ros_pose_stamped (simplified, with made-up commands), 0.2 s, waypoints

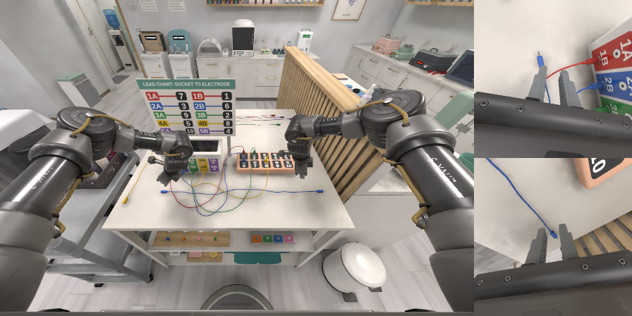R 608 -310 112, 8 -34 -94, 95 -26 17, 21. L 587 332 94, 22 50 -84, 92 -39 1, 21. Base. Head 0 45. Camera 132 0 697, 71 0 -71, 0 -100 0
right_pose: {position: {x: 0.6083, y: -0.3102, z: 0.1123}, orientation: {x: 0.790, y: 0.587, z: -0.071, w: 0.163}}
right_gripper: {position: 0.0210}
left_pose: {position: {x: 0.5866, y: 0.3317, z: 0.0945}, orientation: {x: -0.798, y: -0.531, z: -0.240, w: 0.155}}
left_gripper: {position: 0.0209}
base: {forward: 0.0000, left: 0.0000, turn_left: 0.000}
head: {pan: 0.000, tilt: 0.787}

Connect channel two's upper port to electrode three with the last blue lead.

right_pose: {position: {x: 0.5950, y: -0.3340, z: 0.0989}, orientation: {x: 0.750, y: 0.617, z: -0.136, w: 0.197}}
left_pose: {position: {x: 0.5805, y: 0.3322, z: 0.0871}, orientation: {x: -0.757, y: -0.588, z: -0.226, w: 0.174}}
base: {forward: 0.0001, left: 0.0000, turn_left: 0.000}
head: {pan: 0.002, tilt: 0.786}
